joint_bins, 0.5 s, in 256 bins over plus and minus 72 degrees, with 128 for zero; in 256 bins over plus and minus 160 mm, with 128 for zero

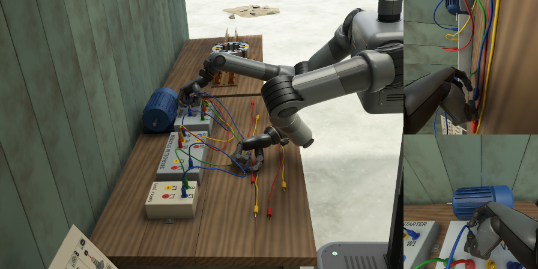R joints 32 23 -2 79 44 -68 36, 715 -227 87, 4 65 -76, 97 -22 -14, 4, tips 17 32 107, 25 61 109, 6 44 75, -13 40 67. L joints 81 33 -123 116 20 -105 98, 494 119 15, 30 70 -64, -95 22 -21, 10, tips 18 -28 108, 26 -65 109, 6 -44 75, -13 -40 66. Torso joints 648. Base. Camera 405 1353 814, 15 -87 -47, -99 -12 -10

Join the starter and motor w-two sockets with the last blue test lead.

128 128 128 127 128 128 128 11 128 128 128 128 128 128 128 128 128 128 128 128 126 123 128 124 129 128 129 26 128 128 128 128 128 128 128 128 128 128 128 128 128 128 128 128
